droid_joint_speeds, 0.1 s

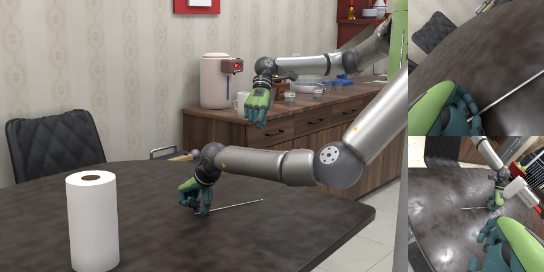R joints 30 67 -37 101 102 -69 -62, 450 -318 167, 0 1 -100, 18 98 1, 16, tips 17 25 106, 17 69 107, 6 43 74, -10 40 66, -21 39 59. L joints 40 16 -52 66 52 -49 -21, 602 32 -4, 0 -1 -100, -62 78 0, 0, tips 17 -36 107, 19 -54 108, 6 -44 74, -10 -40 66, -21 -39 60. Camera 403 1283 522, 14 -96 -23, -99 -15 0

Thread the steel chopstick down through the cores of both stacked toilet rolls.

[0.00, 0.00, 0.00, 0.00, 0.00, 0.00, 0.00, 0.83, 0.000, 0.000, 0.000, 0.000, 0.000, 0.000, 0.000, 0.000, 0.000, 0.000, 0.000, 0.000, 0.000, 0.000, 0.000, 0.00, 0.00, 0.00, 0.00, 0.00, 0.00, 0.00, 1.00, 0.000, -0.020, 0.000, 0.000, 0.016, 0.003, 0.000, 0.000, -0.010, 0.000, 0.000, -0.010, 0.000, 0.000, 0.000]
